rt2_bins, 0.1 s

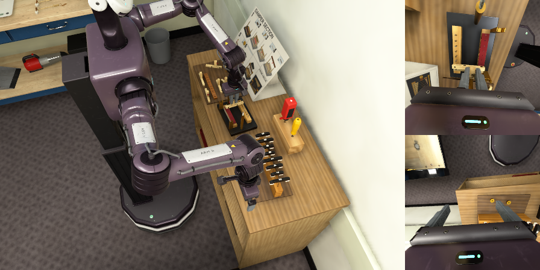R 362 -496 212, 0 0 -100, 0 100 0, 110. L 496 6 108, 0 0 -100, -100 -7 0, 13. Base. Camera 149 -869 1229, 11 54 -83, 96 -26 -4

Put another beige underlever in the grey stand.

0 128 128 128 128 128 128 0 128 128 126 128 128 128 254 128 128 128
